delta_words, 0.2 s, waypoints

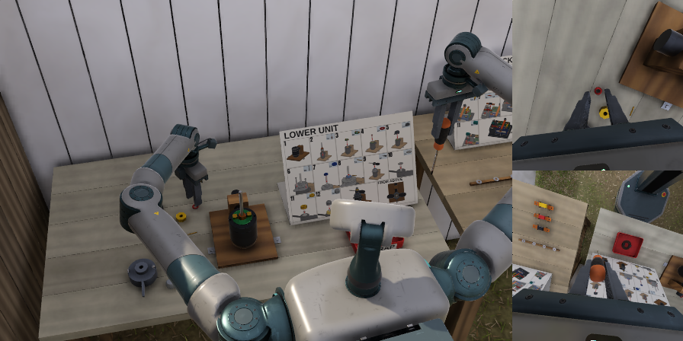R 472 1087 1242, -1 100 0, -95 -1 -31, 29. L -243 1405 1309, 0 100 0, 65 0 -76, 34. Camera 2287, -2 70 71, 100 3 0

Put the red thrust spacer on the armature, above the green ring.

R right 0 close 28 L down 23 near 1
